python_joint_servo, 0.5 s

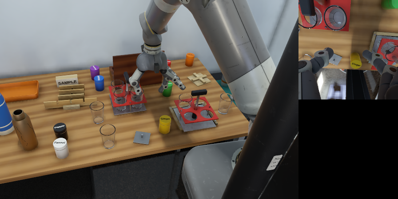R joints -59 32 -46 111 13 58 67, 526 185 146, 0 -1 -100, 9 -100 1, 68, tips 0 -47 176, 30 124 157, 0 45 178, -30 125 157. Torso joints 749. Base. Camera -257 376 761, 75 -18 -64, -20 -98 4
arm.servo_j([-1.032, 0.556, -0.802, 1.929, 0.235, 1.018, 1.172])
arm.gripper.move(0.068)
arm.move_thumb(0.000, -0.047, 0.176)
arm.move_index(0.030, 0.124, 0.157)
arm.move_middle(0.000, 0.045, 0.178)
arm.move_ring(-0.030, 0.125, 0.157)
torso.move(0.749)
base.move(0.000, 0.000, 0.000)

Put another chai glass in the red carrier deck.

arm.servo_j([-1.207, 0.712, -0.854, 1.728, 0.303, 1.163, 1.630])
arm.gripper.move(0.069)
